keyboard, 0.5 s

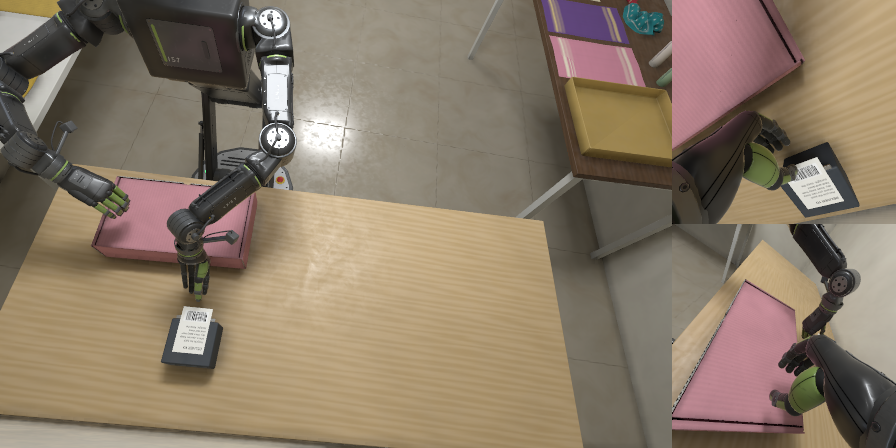R -502 924 473, 9 100 -2, 94 -10 -33, 35, tips 15 22 124, 21 72 125, 4 72 125, -12 73 122, -28 75 109. L -262 993 249, 0 55 -83, 10 -83 -55, 30, tips 15 -24 125, 21 -69 125, 4 -69 125, -13 -70 122, -28 -72 109. Base. Camera 1082, 9 90 42, 100 -10 0

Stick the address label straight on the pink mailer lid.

R> a34 r1 s24 q4 j1 L> d4 f9 s9 k5 e7 l4
